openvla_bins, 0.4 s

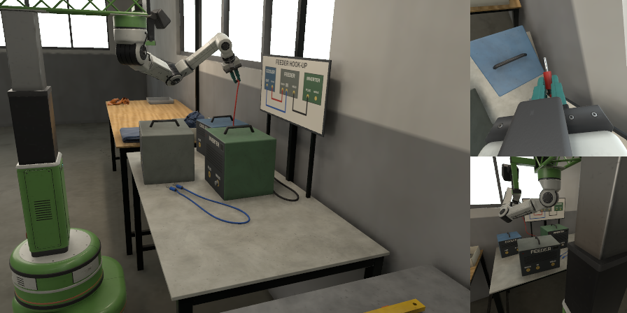R 9 -430 2074, 30 71 64, 89 -44 7, 14. Base. Camera 655, 3 -96 -29

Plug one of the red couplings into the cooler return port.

128 128 128 128 128 128 0 127 160 128
